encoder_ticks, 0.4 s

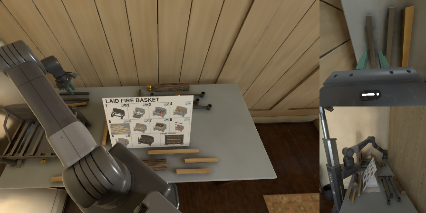R joints 11 78 43 0 59 129, 729 -191 40, -1 0 -100, -65 76 1, 31. Torso joints 520. Base. Camera -122 -56 810, 34 -43 -83, -78 -62 0
2168,2940,2538,2050,2716,3513,31,520,0,0,2048

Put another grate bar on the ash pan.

2168,2971,2526,2050,2697,3514,31,521,0,0,2048
